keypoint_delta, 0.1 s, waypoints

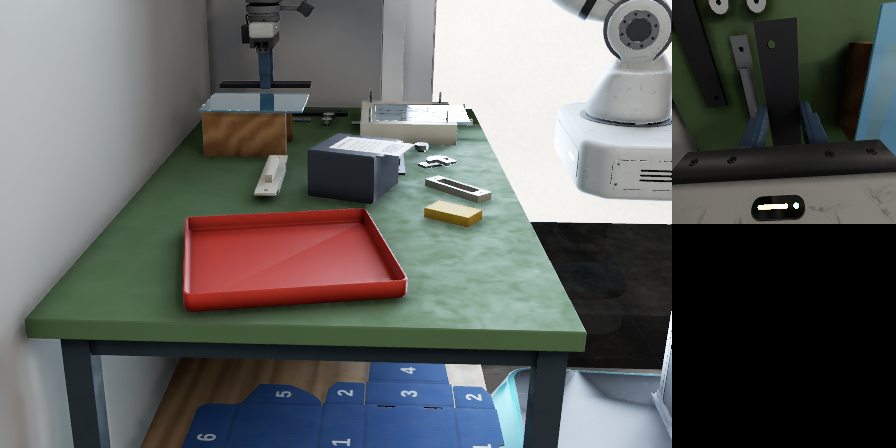R -141 306 1684, 2 100 0, -5 0 -100, 36. Base. Camera 402, 0 34 94, 100 0 0

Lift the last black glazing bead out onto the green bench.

R498556499498500496499500505 B500500500
